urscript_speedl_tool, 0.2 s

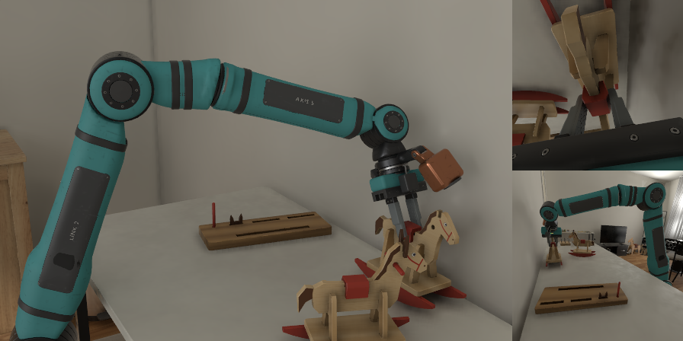R 320 510 1195, 22 89 -40, 87 1 49, 33. Camera 1410, 0 30 95, 100 0 0

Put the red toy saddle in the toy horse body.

speedl(in_tool([0.001, 0.000, 0.004, 0.00, 0.00, 0.00]), a=5)
rq_move(202)
